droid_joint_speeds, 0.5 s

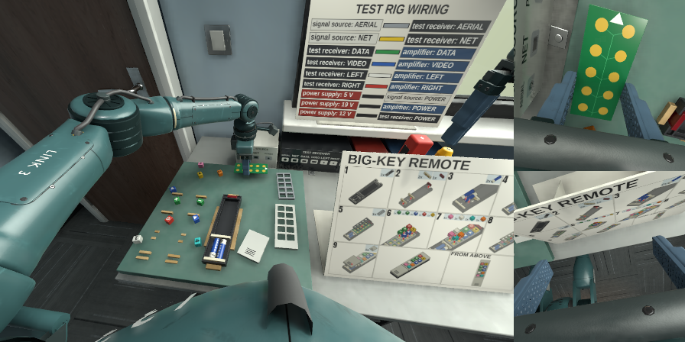R joints 126 63 -93 106 -65 113 -133, 379 -307 346, 1 1 -100, 0 -100 -1, 110. L joints 92 13 -108 56 101 -77 -44, 588 100 66, 0 0 -100, -100 -7 0, 50. Torso joints 323. Base. Camera 112 9 496, 72 9 -68, 12 -99 0

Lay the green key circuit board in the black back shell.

[-0.01, 0.00, 0.00, 0.00, 0.00, -0.01, 0.00, 0.00, 0.31, 0.46, -0.19, 1.14, -0.04, 0.15, 2.02, 0.61, 0.003, 0.000, 0.000, 0.000]
